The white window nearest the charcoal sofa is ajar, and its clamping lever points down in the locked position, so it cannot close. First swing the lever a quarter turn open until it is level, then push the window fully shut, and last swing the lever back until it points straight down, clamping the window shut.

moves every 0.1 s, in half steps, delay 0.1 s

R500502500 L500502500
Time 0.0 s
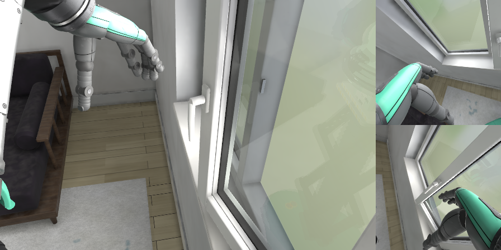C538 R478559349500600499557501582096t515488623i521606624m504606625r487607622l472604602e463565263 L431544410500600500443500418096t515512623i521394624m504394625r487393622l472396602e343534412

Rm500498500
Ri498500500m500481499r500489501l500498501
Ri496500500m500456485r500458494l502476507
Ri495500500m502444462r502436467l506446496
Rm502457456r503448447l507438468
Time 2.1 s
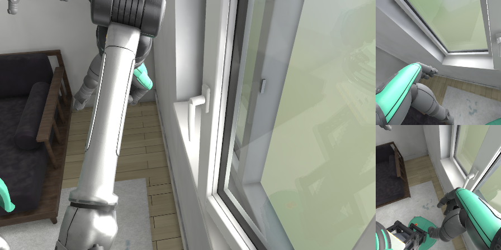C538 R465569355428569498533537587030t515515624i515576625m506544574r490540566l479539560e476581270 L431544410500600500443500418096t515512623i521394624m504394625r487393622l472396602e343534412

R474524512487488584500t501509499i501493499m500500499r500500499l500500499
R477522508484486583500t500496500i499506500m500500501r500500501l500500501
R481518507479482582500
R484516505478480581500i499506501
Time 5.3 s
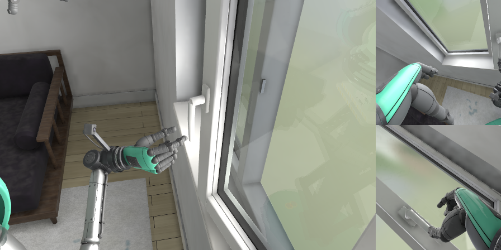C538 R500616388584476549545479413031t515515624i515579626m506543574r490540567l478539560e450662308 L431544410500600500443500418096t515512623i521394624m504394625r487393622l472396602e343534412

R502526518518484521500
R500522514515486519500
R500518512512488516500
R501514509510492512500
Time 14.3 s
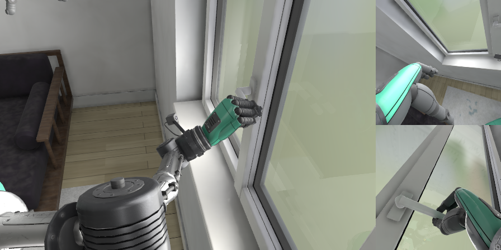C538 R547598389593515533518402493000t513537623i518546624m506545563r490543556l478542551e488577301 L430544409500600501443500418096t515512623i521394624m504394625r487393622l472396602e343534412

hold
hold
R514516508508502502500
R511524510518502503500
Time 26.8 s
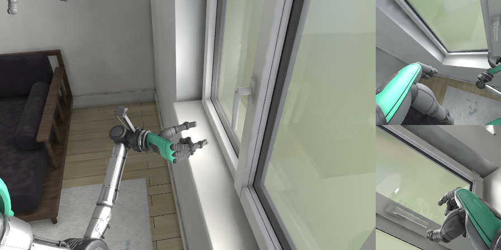C538 R514625401593483532532500405043t515507625i515586625m506544574r490540566l479539560e449659332 L431544410500600500443500418096t515512623i521394624m504394625r487393622l472396602e343534412

hold
hold
hold
hold
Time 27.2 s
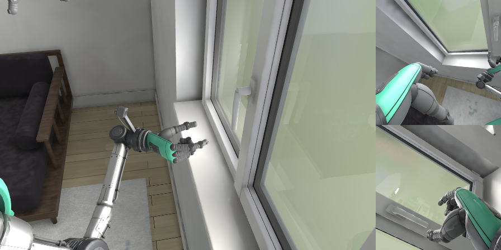C538 R514625401593483532532500405043t515507625i515586625m506544574r490540566l479539560e449659332 L431544410500600500443500418096t515512623i521394624m504394625r487393622l472396602e343534412

hold
hold
hold
hold
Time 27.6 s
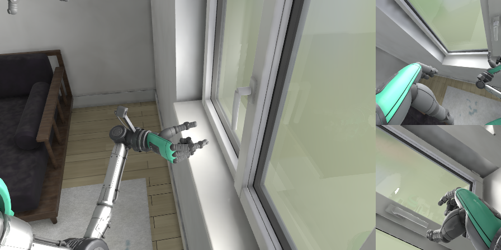C538 R514625401593483532532500405043t515507625i515586625m506544574r490540566l479539560e449659332 L431544410500600500443500418096t515512623i521394624m504394625r487393622l472396602e343534412

done
